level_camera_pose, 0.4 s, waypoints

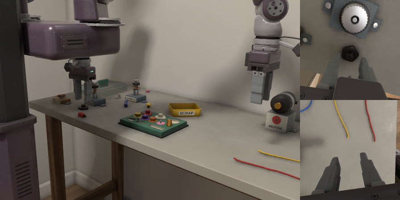R 294 197 760, 0 100 0, -65 0 -76, 40. L -254 309 1125, -1 100 0, 87 0 -50, 39. Base. Camera 356, 1 27 96, 100 -2 0
R574549440500600500435500424040 L436577531499600500587500450039 B500500500

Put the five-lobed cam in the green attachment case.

R573549440500600500435500424040 L437583531500600500587500450039
